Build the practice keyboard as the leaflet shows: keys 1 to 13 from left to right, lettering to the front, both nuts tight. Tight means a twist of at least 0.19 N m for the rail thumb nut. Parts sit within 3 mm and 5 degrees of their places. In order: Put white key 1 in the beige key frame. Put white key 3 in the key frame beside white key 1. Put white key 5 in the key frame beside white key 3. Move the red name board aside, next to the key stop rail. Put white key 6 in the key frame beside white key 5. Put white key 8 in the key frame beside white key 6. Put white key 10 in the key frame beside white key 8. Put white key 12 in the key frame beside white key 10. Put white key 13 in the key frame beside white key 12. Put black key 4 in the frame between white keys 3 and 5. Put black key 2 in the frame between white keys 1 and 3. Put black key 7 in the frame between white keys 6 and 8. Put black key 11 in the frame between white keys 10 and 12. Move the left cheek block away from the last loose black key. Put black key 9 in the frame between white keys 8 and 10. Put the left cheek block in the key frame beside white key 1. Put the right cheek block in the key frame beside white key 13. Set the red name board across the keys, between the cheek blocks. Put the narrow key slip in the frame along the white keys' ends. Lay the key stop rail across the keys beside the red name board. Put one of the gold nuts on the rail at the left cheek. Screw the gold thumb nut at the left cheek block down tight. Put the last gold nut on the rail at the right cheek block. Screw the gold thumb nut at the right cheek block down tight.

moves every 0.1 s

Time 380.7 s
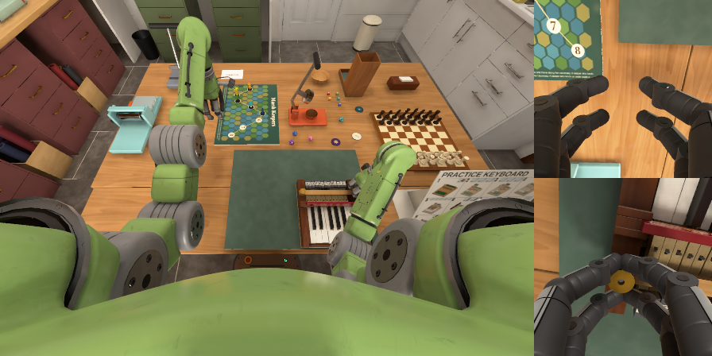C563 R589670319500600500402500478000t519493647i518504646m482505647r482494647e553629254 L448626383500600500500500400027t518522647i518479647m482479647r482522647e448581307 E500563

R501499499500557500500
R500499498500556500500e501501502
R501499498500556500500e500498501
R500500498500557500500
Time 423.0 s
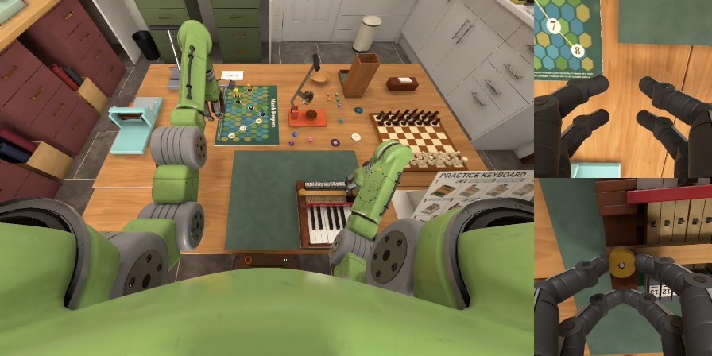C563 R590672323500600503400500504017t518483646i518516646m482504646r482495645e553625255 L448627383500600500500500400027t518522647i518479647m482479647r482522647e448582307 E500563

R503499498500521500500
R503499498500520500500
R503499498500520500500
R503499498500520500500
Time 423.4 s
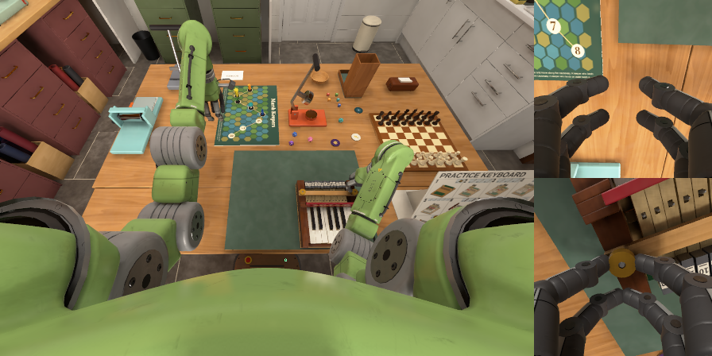C563 R591672323501600502407500537017t518483646i518516646m482504646r482495645e553626256 L448627383500600500500500400027t518522647i518479647m482479647r482522647e447582307 E500563

R503499497500520500500
R502499497500520500500
R502499497500520500500
R502499497500520500500
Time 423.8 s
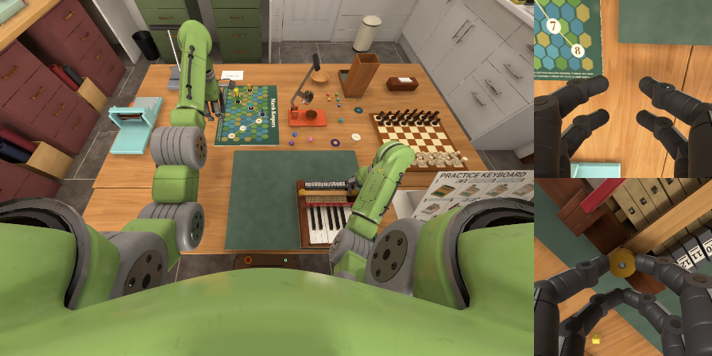C563 R592672322501600502422500562017t518483646i518517646m482504646r482495645e554627256 L448627383500600500500500400027t518522647i518479647m482479647r482522647e447582307 E500563

R502499497500520500500
R502499496500520500500
R502499496500521500500
R502499496500521500500
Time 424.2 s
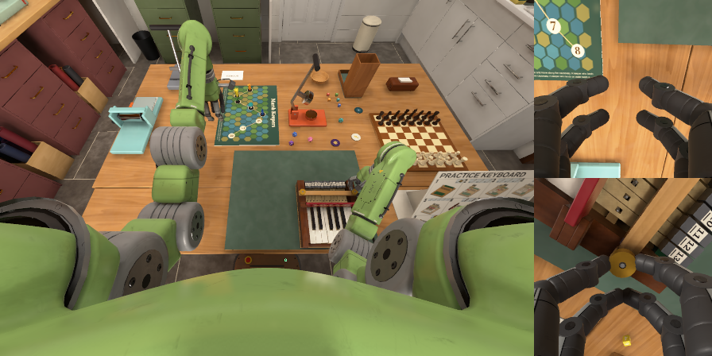C563 R593672321502600502440500580017t518483646i518517646m482504646r482495645e554628256 L448627383500600500500500400027t518522647i518479647m482479647r482522647e448582307 E500563

R501499496500516500500
hold
hold
R500499499
hold
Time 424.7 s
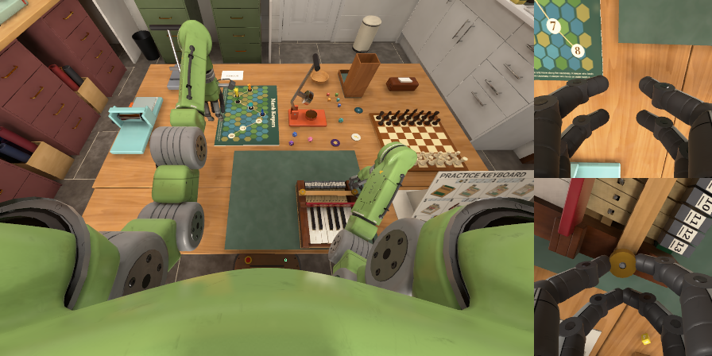C563 R593672321502600501455500590017t518483646i518517646m482504646r482495645e554629255 L448627383500600500500500400027t518522647i518479647m482479647r482522647e447582307 E500563

R500499498500504500500
R501499497500511500500
R501499497500515500500
R501499496500516500500
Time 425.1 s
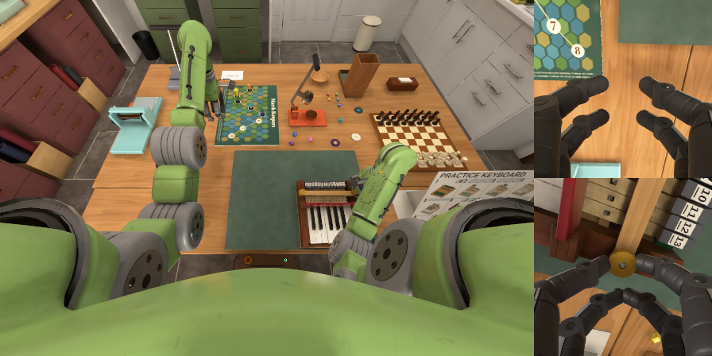C563 R594672320502600501464500593017t518483646i518517646m482504646r482495645e554629255 L448627383500600500500500400027t518522647i518479647m482479647r482522647e447582307 E500563

R501499496500517500500
R501499496500517500500
R500499496500517500500
R500499496500517500500
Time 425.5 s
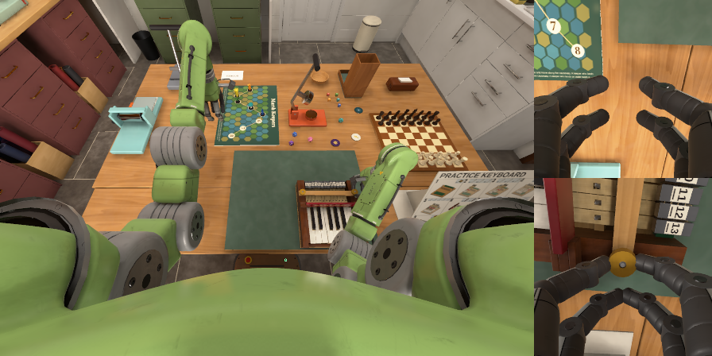C563 R594672319502600501487500599018t518483646i518517646m482504646r482495645e554630255 L448627383500600500500500400027t518522647i518479647m482479647r482522647e448582307 E500563

R500499496500513500500i499467482
R500499497500507500500i499467482
Ri499467482
Ri498467482
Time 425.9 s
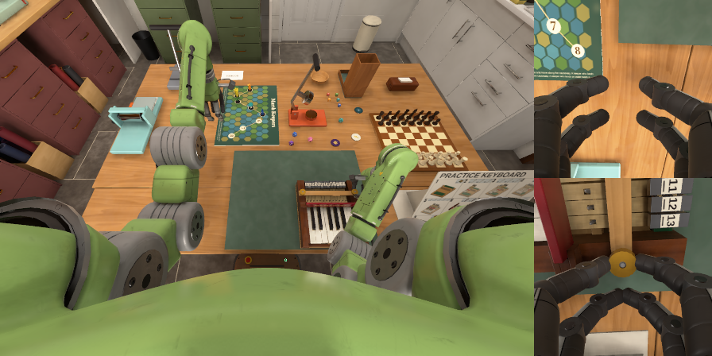C563 R594672319502600500502500600018t517483646i518517646m482505646r482495645e554631255 L448627383500600500500500400027t518522647i518479647m482479647r482522647e447582307 E500563

Ri498467482
Rt501511496i499482493m500484492r500516492
Rt500499500i500499500m500499500r500501500
Ri500501500m500501500r500499500
Rt500498500i500501500m500501500r500499500
Ri500501499m500501499r500499499
Rt500497499i500501499m500502499r500498499
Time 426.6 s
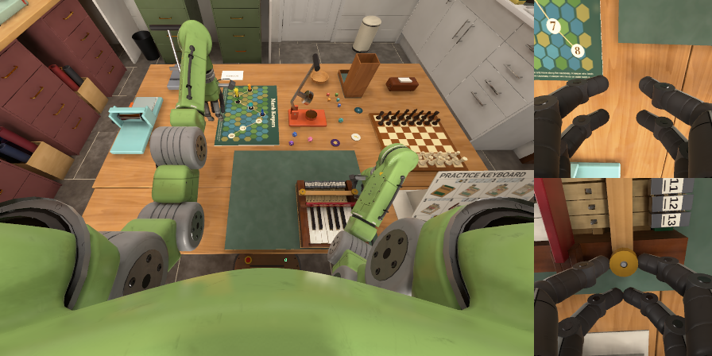C563 R594672319502600500502500600024t517481646i518521647m482507646r482492646e554631255 L448627383500600500500500400027t518522647i518479647m482479647r482522647e448582307 E500563

Rt500492500i500507499m500512500r500488500
Rt501493501i500508500m500516501r500484501
Rt501496501i500506500m500515501
Rt501501501i500501501
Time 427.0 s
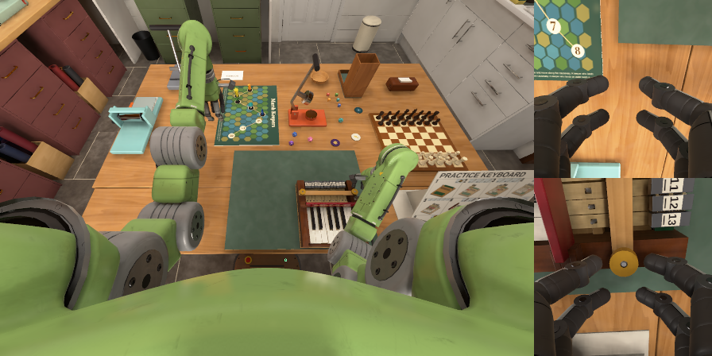C563 R594672319502600500502500600037t518474647i518527646m482520647r482479646e554631255 L448627383500600500500500400027t518522647i518479647m482479647r482522647e447582307 E500563

Rt500502500i500497500
hold
Ri500498500r500499500
hold
hold
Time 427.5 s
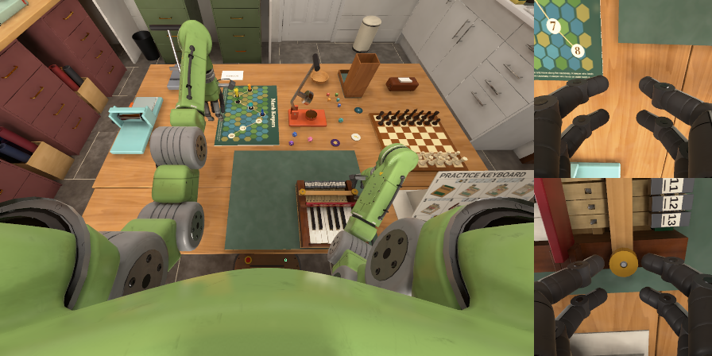C563 R594672319502600500502500600033t518476647i518525646m482524647r482476647e554631255 L448627383500600500500500400027t518522647i518479647m482479647r482522647e447582307 E500563

R499490500
R499479501
R499470508
R500467517
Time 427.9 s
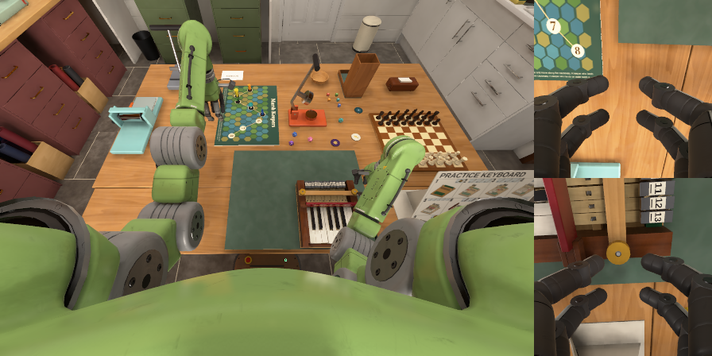C563 R594663321503600500502500600033t518476647i518525647m482524647r482475647e555627257 L448627383500600500500500400027t518522647i518479647m482479647r482522647e448582307 E500563

R499468531
R498473541500500501500
R497476547
R496478547500500501500
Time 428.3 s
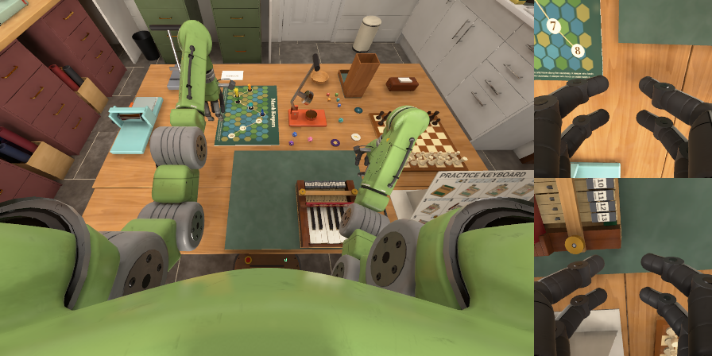C563 R593652338502600499502500600033t518476647i518525647m482524647r482475647e560618271 L448627383500600500500500400027t518522647i518479647m482479647r482522647e447582307 E500563

R494479546
R494481543501500501500
R494484537
R494488531
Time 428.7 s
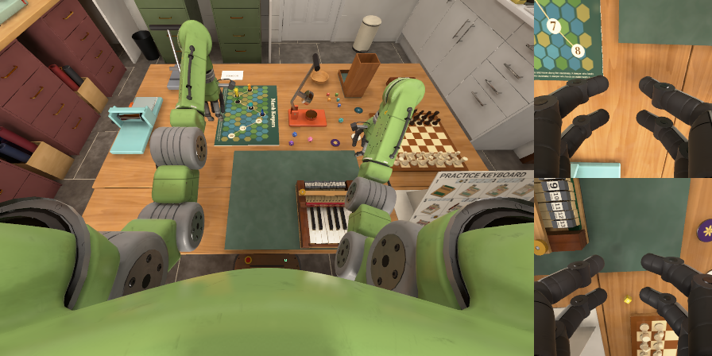C563 R591646356500600499502501600033t518476647i518525647m482524647r482475647e564610287 L448627382500600500500500400027t518522647i518479647m482479647r482522647e447582307 E500563

R494491524
R496493517
R498496508
hold
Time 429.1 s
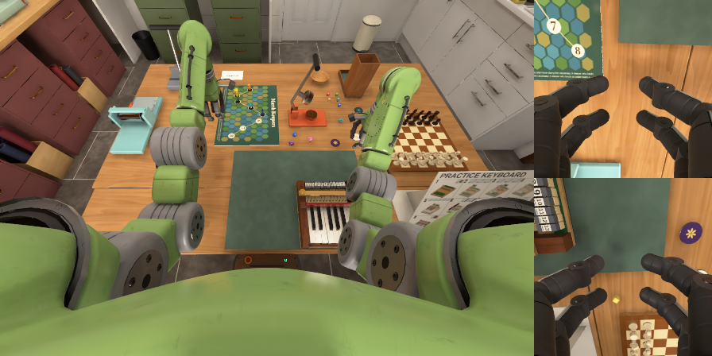C564 R590644362500600499502501600033t518476647i518525647m482524647r482475647e565608294 L448627382500600500500500400027t518522647i518479647m482479647r482522647e447582307 E500563

hold
hold
hold
hold
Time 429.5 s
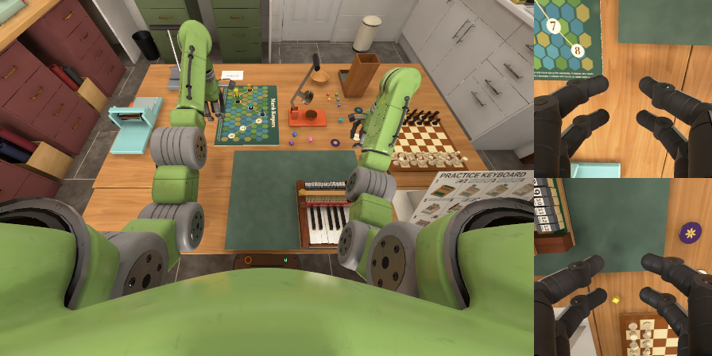C563 R590644362500600500502500600033t518476647i518525647m482524647r482475647e565608294 L448627382500600500500500400027t518522647i518479647m482479647r482522647e447582307 E500563

hold
R499499499
hold
hold
